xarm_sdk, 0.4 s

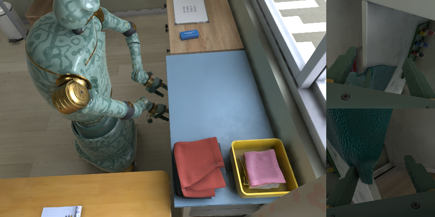R 465 17 463, 78 -14 -61, -61 8 -79, 72. L 444 136 569, 73 -17 -66, 65 -13 75, 72. Base. Camera 466 -726 1695, -3 55 -83, 100 -4 -6
right.set_servo_cartesian([465.4, 17.2, 463.2, -127.7, -1.3, -99.2])
right.set_gripper_position(555)
left.set_servo_cartesian([444.3, 135.8, 569.1, 131.3, 0.7, 77.6])
left.set_gripper_position(555)
base.move(0.0, 0.0, 0.0)

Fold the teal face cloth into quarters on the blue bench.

right.set_servo_cartesian([465.5, 17.1, 463.0, -127.8, -1.3, -99.2])
right.set_gripper_position(554)
left.set_servo_cartesian([444.3, 135.7, 569.0, 131.3, 0.7, 77.6])
base.move(-0.1, 0.0, 0.0)
